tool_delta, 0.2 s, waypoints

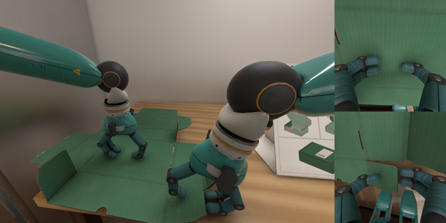R 56 262 155, -25 97 4, 96 25 -13, 39, tips 0 -30 129, 12 26 130, -12 26 130. L -128 269 286, -1 100 1, 99 1 -16, 42, tips 0 30 129, 12 -29 131, -12 -29 130. Base. Head 8 23. Camera 272, 0 39 92, 100 0 0

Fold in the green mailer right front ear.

R502487505500500500503t500501500i500502501m500502500 L498499516499499500501t500499501i500501502m500496505 B500500500 E499500
